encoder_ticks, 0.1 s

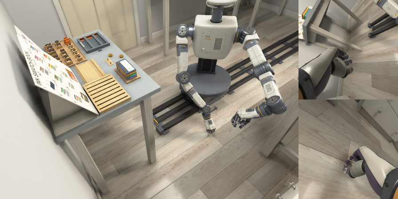R joints 36 -3 -110 42 -4 -24 83, 424 90 18, 0 0 -100, 81 59 0, 4, tips 15 33 124, 16 61 125, 6 43 74, -10 40 66, -21 39 60. L joints 79 15 -38 27 87 -91 -102, 731 168 537, 27 -17 -95, 23 97 -11, 13, tips 15 -33 125, 24 -60 125, 7 -61 126, -10 -40 66, -21 -39 60. Torso joints 223. Base. Camera 1471 -110 1467, -66 -20 -72, -23 97 -6
2458,2009,799,2529,2007,1770,2998,4,15,33,124,16,61,125,6,43,74,-10,40,66,-21,39,60,2945,2219,1611,2361,3034,1018,893,13,15,-33,125,24,-60,125,7,-61,126,-10,-40,66,-21,-39,60,223,0,0,2048

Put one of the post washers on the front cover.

2453,2006,802,2520,1998,1774,3002,5,15,33,124,16,62,125,6,43,74,-10,40,67,-21,39,60,2944,2220,1612,2361,3034,1018,893,14,15,-32,125,24,-60,125,7,-61,126,-10,-40,66,-21,-39,60,223,0,0,2048
